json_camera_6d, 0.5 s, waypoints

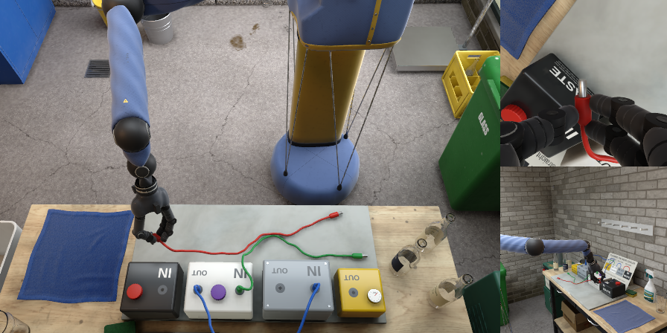R -283 211 1188, 2 82 57, 76 -38 53, 8, tips 0 -16 176, 15 15 179, -15 12 179. Base. Camera 1283, -2 -53 -85
{"arm": {"position": [-0.283, 0.211, 1.188], "rotation": [-0.651, -0.423, 0.631, 0.759, -0.384, 0.526], "gripper": 0.008, "thumb": [0.000, -0.016, 0.176], "index": [0.015, 0.015, 0.179], "middle": [-0.015, 0.012, 0.179]}, "base": [0.000, 0.000, 0.000]}

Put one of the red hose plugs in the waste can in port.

{"arm": {"position": [-0.274, 0.264, 1.141], "rotation": [-0.362, -0.377, 0.853, 0.932, -0.167, 0.322], "gripper": 0.000, "thumb": [0.000, 0.017, 0.158], "index": [0.015, -0.013, 0.165], "middle": [-0.015, -0.015, 0.165]}, "base": [0.000, 0.000, 0.000]}
